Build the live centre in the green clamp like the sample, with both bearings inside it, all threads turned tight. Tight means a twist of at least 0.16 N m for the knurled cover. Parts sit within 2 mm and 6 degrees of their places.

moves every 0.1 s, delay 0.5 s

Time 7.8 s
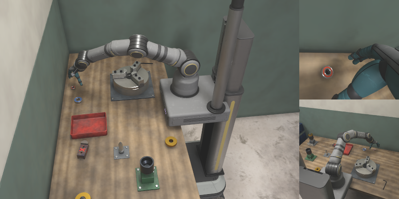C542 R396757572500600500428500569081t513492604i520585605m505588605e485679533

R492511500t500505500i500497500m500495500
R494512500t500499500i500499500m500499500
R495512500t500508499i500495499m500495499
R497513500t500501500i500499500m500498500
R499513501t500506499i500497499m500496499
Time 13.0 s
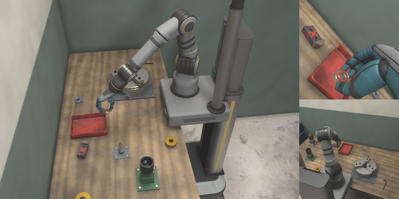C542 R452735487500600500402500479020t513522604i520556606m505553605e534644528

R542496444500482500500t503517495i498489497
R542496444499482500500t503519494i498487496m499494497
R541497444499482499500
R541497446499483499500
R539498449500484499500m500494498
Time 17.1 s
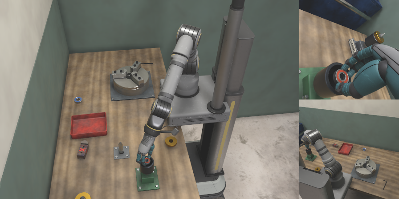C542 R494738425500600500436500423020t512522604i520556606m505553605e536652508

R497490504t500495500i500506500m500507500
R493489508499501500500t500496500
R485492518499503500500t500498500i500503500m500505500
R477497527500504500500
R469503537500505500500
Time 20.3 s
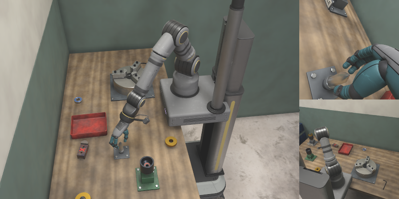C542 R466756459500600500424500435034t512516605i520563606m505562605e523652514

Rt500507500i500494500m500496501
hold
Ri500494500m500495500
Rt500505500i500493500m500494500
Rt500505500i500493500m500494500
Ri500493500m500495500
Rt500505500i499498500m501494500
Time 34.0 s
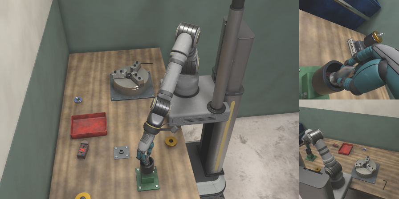C542 R493738426500600500437500423004t512531603i521554607m504541601e536651510

R500500501t503516493i496480493m501505503
R500499501t503513494i496481493m501506503
R500497500t502511496i496482494m501507504
R500496499t502510497m500505503
R501495498t503509497i495483494
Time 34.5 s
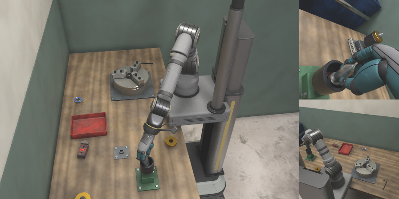C542 R493738426500600500437500423004t512533603i522555607m505543602e536651510

R501496498t503508497
R502497497
Ri495485495m501503501
Rt504509497i495485495m501500499
Rt505510497
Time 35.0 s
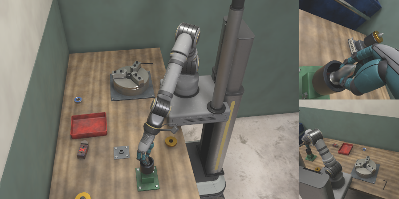C542 R494737426500600500437500423006t511532603i523555607m505546604e536651510

hold
hold
R499499502498500501500
R500499502495500503500
R500499503492500505500
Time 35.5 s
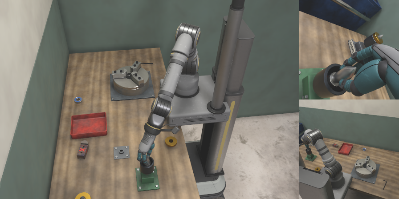C542 R494737425500600500437500423009t511529603i522553606m505549605e536651510

R501499504490500506500
R501500504492500505500
R501501503
R500502502
R499503501499500501500t505512496
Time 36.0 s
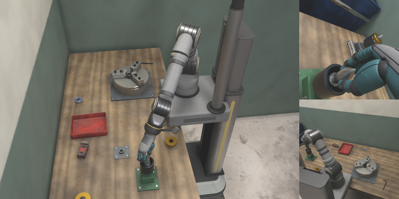C542 R494736425498600497437497423010t511528604i521552606m505549605e538651510

R499504501
R499504501
R499504501
R499502501
hold
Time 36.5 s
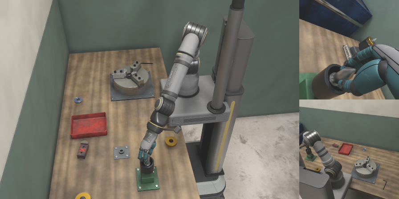C542 R495737425493599489437487423010t511528604i521552606m505549605e543650510

Rt505513496i497485495
hold
Ri497486495
hold
hold
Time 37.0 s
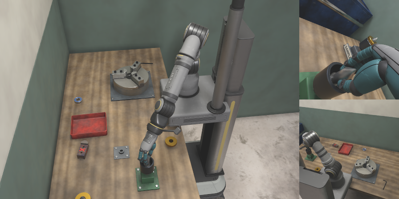C542 R494739425492599489437486423011t512527604i521552606m505549605e544651509

R500499501
hold
hold
R500499500
hold
hold
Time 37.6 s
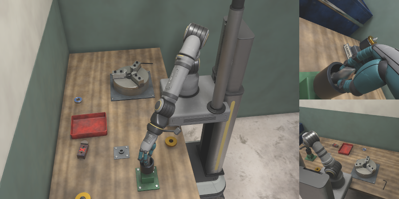C542 R494739425492599489437486423011t512527604i522552606m506549605e544651509

hold
Rt504510497i497489496
R499498501t501503499i499496499
R499498500t500499500i500501500m500501500
R499497500t500499500i500501500m500502500
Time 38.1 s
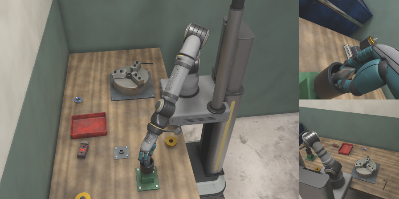C542 R495739425492599489437486423011t512527604i522552606m506549605e544651509

R499496499501500499500t500499500i500502500m500503500
R499494498503500497500t500498500i500502500m500503500
R499487498504500497500t500494500i500507499m500506500
R498479500505500496500t501489500i499511499m500512500
R493473508505501496500t501485500i499514499m500516500
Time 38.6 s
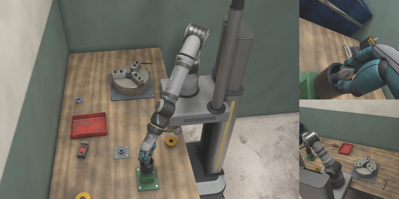C542 R495739425492599489437486423014t512525604i522554607m506550605e544651509

R485473519505504496500t501485500i499514499m500516500
R473483534505507496500t500490500i499509499
R463494547504509496500t500495500i499504500
R458503556503511497500
R455507560502512498500
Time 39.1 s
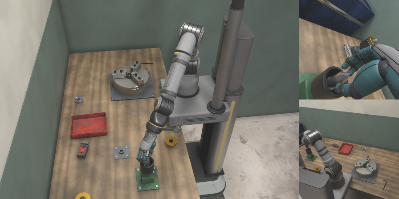C542 R494733425496600494436493423035t513516605i521564606m506562605e538649512

R455510561501512499500
R455511560500512500500
R455511560500512500500
R454511560500512500500
R454512559501512500500
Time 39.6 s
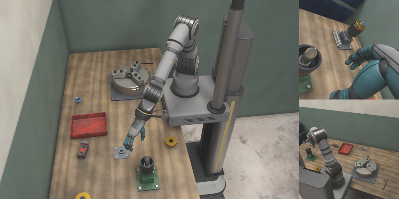C542 R481730442500600499427500431054t513506605i520573605m506572605e534646521

R454512559501512500500
R455513559501512500500
R455513559500512500500
R455513559500512501500
R454513559500512501500
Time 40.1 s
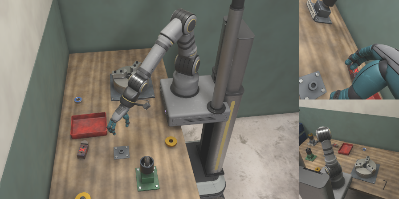C542 R463735466500600499417500444054t513506605i520573605m506572605e531645527

R455513559500512500500
R455513558500512500500
R455514559500512500500
R455514558500512500500
R455515559500512500500
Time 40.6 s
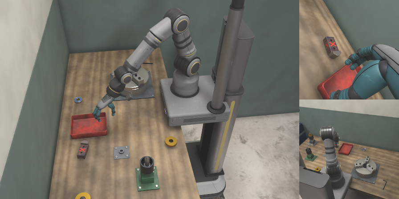C542 R445740490500600499409500459054t513506605i520573605m506572605e524646530

R455515558500512501500
R456515558500512501500
R457515557500512501500
R459515555500512501500
R462514551500511500500
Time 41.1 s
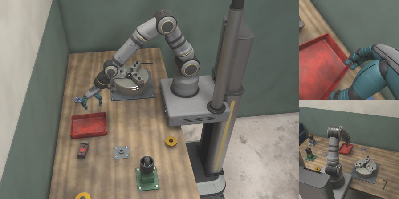C542 R427746513501600499403501474054t513506605i520573605m506572605e511651536

R467513543501509500500
R473512535501507501500
R480510526501505501500
R486508519500504501500
R492505512
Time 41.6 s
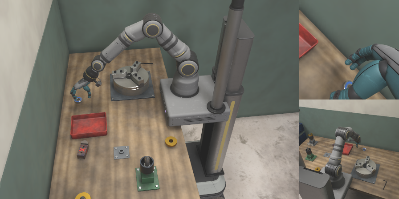C542 R410752535500600499400500491054t513506605i520573605m506572605e499659543

hold
hold
hold
R500500500
hold
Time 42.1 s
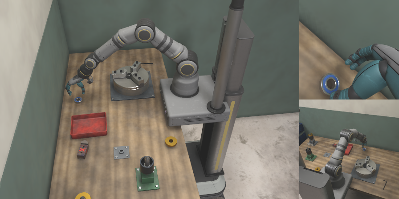C542 R402756546500600499400500498054t513506605i520573605m506572605e493666546

hold
hold
R500500499
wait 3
R501508500
R502516500
R502524500
R501527500
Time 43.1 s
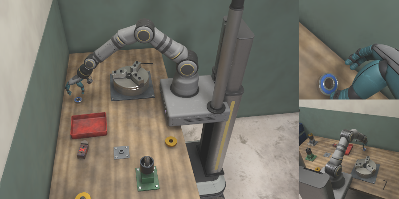C542 R401757546500600499400500498054t513506605i520573605m506572605e493666546

R501524500
R500519500
R500512500
hold
hold
